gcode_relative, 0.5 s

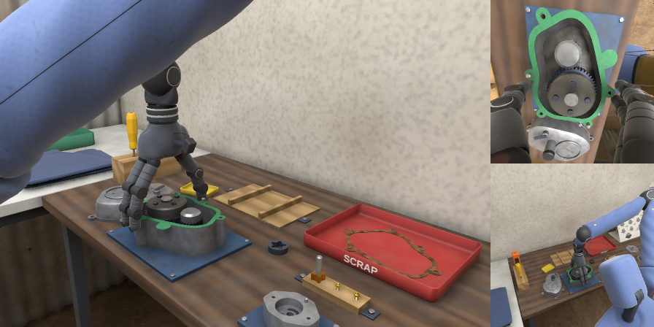R 546 -159 893, 0 0 -100, -99 13 0, 152, tips 0 -89 176, 15 87 178, -15 87 178. Camera 17 -756 1238, 76 57 -31, 60 -80 0

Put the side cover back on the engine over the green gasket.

G91 G1 X5.0 Y19.7 Z69.9 A0.3 B-0.1 C5.6 S139.8
M100 (thumb) 0.0 6.1 0.1
M100 (index) 0.0 -7.6 0.1
M100 (middle) 0.0 -6.4 0.7
